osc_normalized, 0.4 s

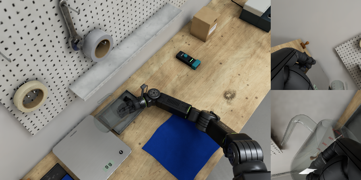R 520 -518 136, 52 68 52, 81 -21 -54, 0, tips 13 29 104, 18 39 104, 4 39 102, -10 39 102, -23 47 91. L 494 117 304, -14 -99 3, -95 15 29, 81, tips 13 10 103, 18 -89 104, 3 -89 105, -11 -90 102, -24 -88 86. Camera 452 51 1232, -1 -53 -85, -100 6 -3

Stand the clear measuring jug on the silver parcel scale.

[0.044, 0.058, 0.098, 0.000, 0.000, 0.000, 1.00, 0.000, 0.000, 0.000, 0.000, 0.000, 0.000, 0.000, 0.000, 0.000, 0.000, 0.000, 0.000, 0.000, 0.000, 0.000, 0.000, 0.000, 0.000, 0.000, 0.000, 0.000, -1.00, 0.000, 0.000, 0.000, 0.000, 0.000, 0.000, 0.000, 0.000, 0.000, 0.000, 0.000, 0.000, 0.000, 0.000, 0.000]
